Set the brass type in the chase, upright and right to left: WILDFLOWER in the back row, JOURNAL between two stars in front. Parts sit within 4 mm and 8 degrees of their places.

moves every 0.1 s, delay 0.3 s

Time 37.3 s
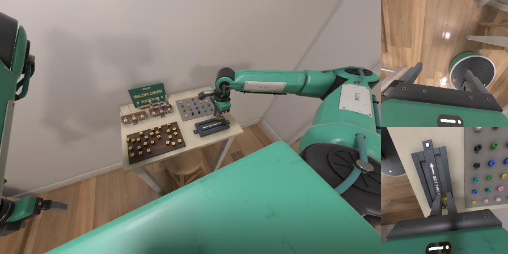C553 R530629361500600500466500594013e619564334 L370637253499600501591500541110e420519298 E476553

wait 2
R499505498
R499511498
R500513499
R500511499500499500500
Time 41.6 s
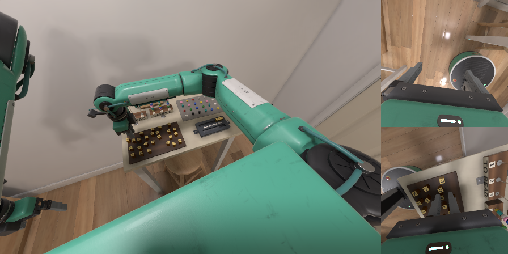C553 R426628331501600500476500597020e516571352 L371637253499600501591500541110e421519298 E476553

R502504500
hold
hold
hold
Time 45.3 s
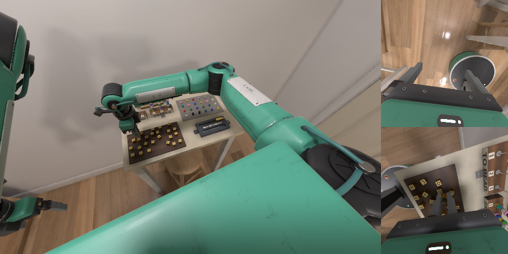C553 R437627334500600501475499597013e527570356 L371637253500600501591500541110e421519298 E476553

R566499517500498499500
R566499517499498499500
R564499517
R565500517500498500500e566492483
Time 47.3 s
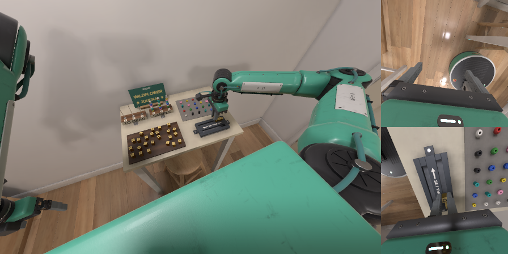C553 R528630360500600500466500594013e617565336 L370637253499600501591500541110e420519298 E476553

hold
hold
R499506498
R498512498
R499513499
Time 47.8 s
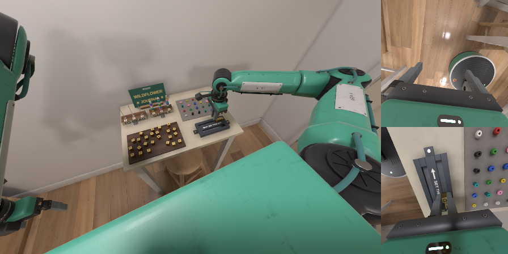C553 R527629360500600500466500594013e617565336 L370637253499600501591500541110e420519298 E476553

R500511499
R501509499
R501507499
R502504500
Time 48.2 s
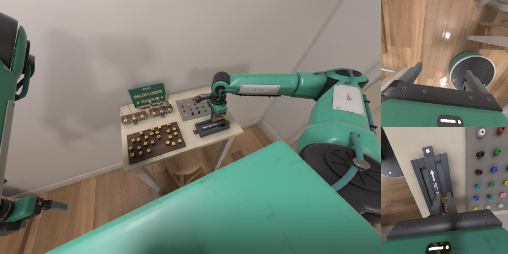C553 R527633360500600500466500594013e616567337 L370637253499600501591500541110e420519298 E476553

R502502500
hold
R501499499
hold
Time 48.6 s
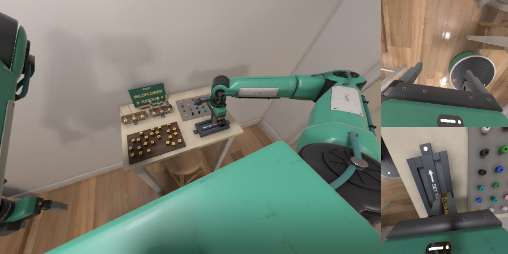C553 R527637360500600500466500594013e616568336 L370637253499600501591500541110e420519298 E476553

hold
hold
R499499499500499500510
R499499499500499500507
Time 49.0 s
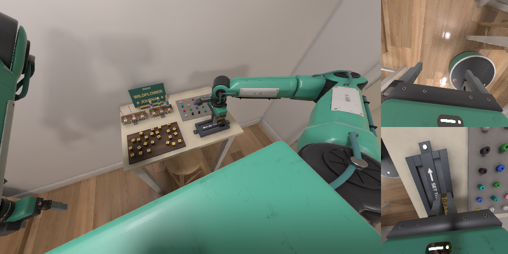C553 R528637361500600500466500594013e617568336 L370637253499600501591500541110e420519298 E476553

hold
hold
R500494498e500495501
R500484498
R494478496500502500500
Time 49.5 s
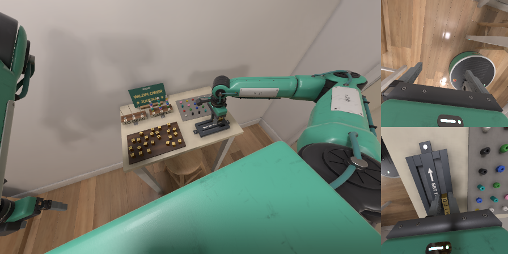C553 R528637361500600500465500594020e617568336 L370637253499600501591500541110e420519298 E476553

R483480489500504500500
R468484481500507500500
R456488473501510499500
R448491468501512500500e454504530
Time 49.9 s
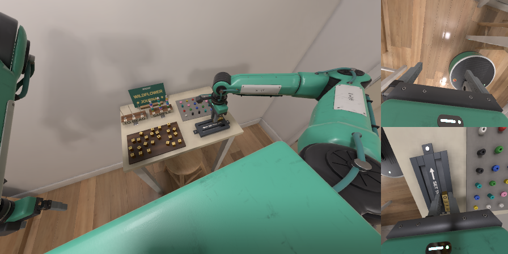C553 R527632360500600500466500594020e617566336 L370637253499600501591500541110e420519298 E476553

R445495467500512500500e448506530
R445498467500512500500e442507528
R446500467500513500500e439507525
R445500466500513501500
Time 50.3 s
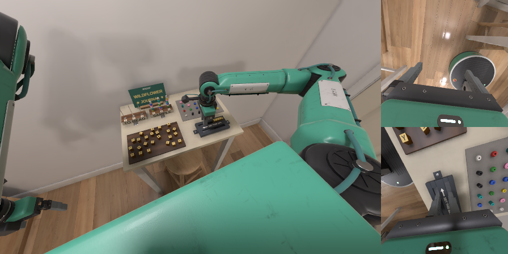C553 R508627348500600501481499598020e597567349 L370638253499600501591500541110e420519298 E476553

R446501466500513501500
R451502469500512500500
R460503475500509500500
R473505482500506501500
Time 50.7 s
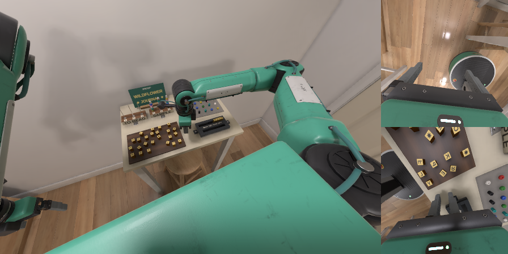C553 R488627336501600500497500600020e578569356 L370637253499600501591500541110e421519298 E476553

R487508491
R497508497
R501504500
hold
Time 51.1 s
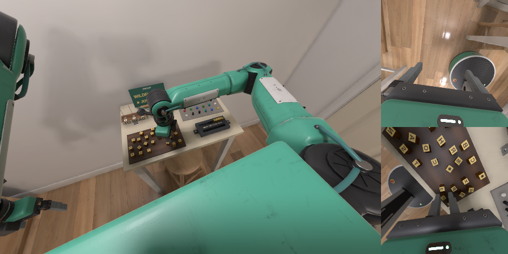C553 R471628326501600500510500599020e557573359 L371637253500600501591500541110e421518298 E476553

hold
hold
hold
hold
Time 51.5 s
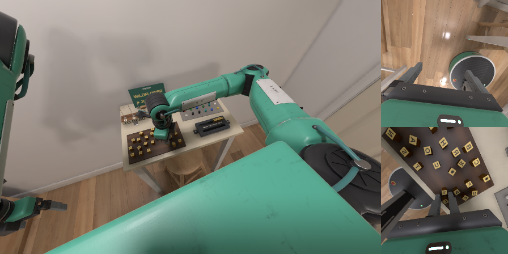C553 R470631325500600500511500599020e556574359 L371637253499600501591500541110e421518298 E476553

R501500499
hold
hold
R501499500
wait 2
R501503499
R501507499
R501511499500501500500
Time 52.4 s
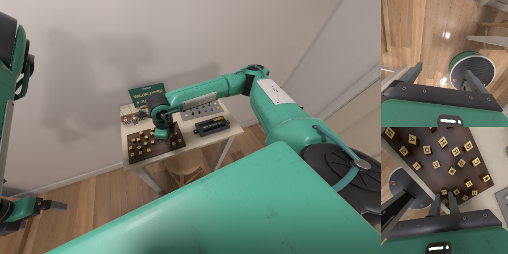C553 R470631325500600500511500599020e557574359 L371637253499600501591500541110e421518298 E476553

R500511500
R500509500
R500506499
hold
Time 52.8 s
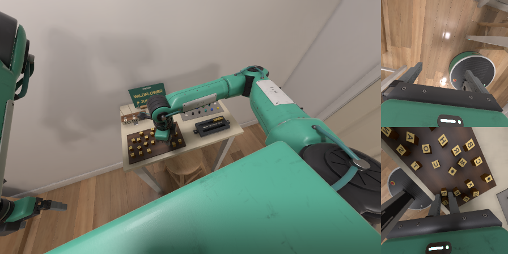C553 R471634325500600500512500599020e557577358 L371637253499600501591500541110e421518298 E476553

hold
hold
R500499499500500500480
hold
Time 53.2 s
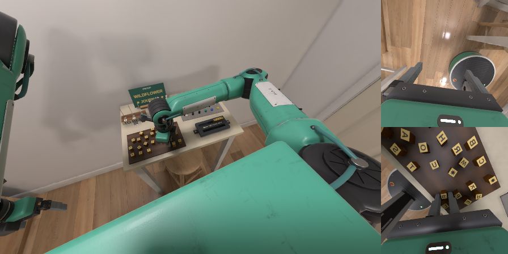C553 R471637325500600500512500599020e557578358 L371637253499600501591500541110e421518298 E476553

hold
hold
R501497500
R501491499
